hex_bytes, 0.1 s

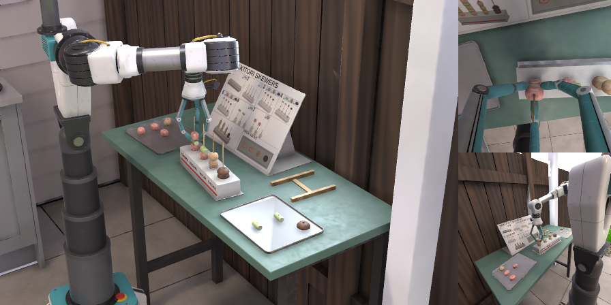R -127 1046 2223, 0 100 0, -11 0 -99, 26, tips 0 -19 199, 16 10 199, -17 10 200. Base. Camera 1156, -1 45 89, 100 1 0

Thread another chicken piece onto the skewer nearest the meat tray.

800800800800800800EFC8007E680882482180D7D5815813800800800
